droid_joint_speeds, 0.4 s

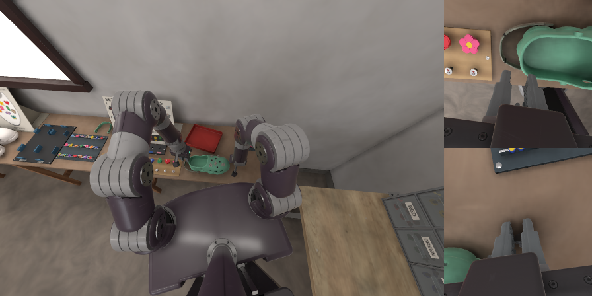R joints -5 29 87 67 20 -28 3, 375 -198 20, 40 -13 -91, -31 -95 -1, 14. L joints -13 38 28 103 9 10 -20, 398 106 127, 1 -3 -100, -41 -91 2, 20. Torso joints 812. Base. Head -13 61. Camera 7 -16 890, 47 -11 -87, -23 -97 0

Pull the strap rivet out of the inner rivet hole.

[0.00, 0.02, -0.04, 0.03, -0.01, -0.02, 0.01, 1.00, -0.02, 0.09, -0.01, -0.04, -0.35, 0.00, 0.56, 0.79, 0.000, 0.000, 0.000, 0.000, 0.00, 0.00]
